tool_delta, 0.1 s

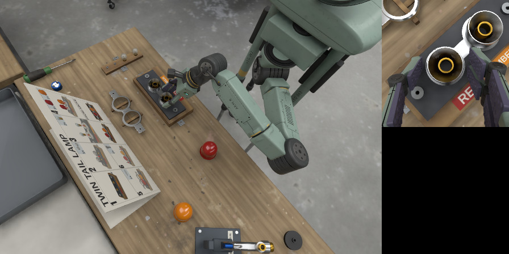R 4 786 487, -53 85 5, 9 0 100, 62. Camera 1714, 10 90 42, 99 -11 0

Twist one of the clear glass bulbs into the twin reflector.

R503501489
